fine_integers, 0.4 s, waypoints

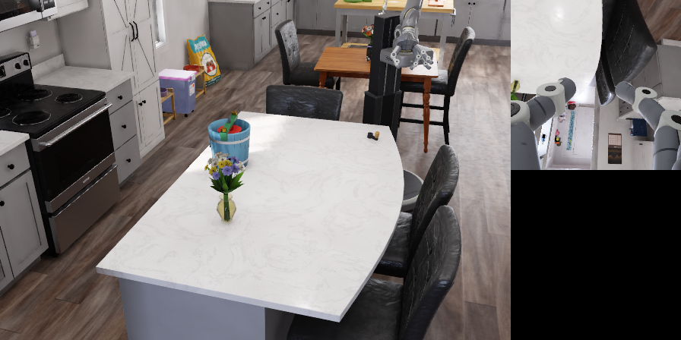R 537 -427 410, 48 -42 -77, 64 77 -2, 45, tips 0 -35 176, 30 122 159, 0 33 178, -30 124 157. Base. Camera 2639 -2398 1234, -79 41 -46, 46 89 -1
53726,-42657,40991,8360,23348,-3273,4535,0,-3533,17586,3034,12235,15914,0,3333,17836,-3034,12447,15696,0,0,0

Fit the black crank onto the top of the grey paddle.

51216,-49257,35214,7334,25498,-3886,4552,0,-3547,17580,3034,12526,15631,0,3340,17830,-3034,12429,15721,-1,0,2
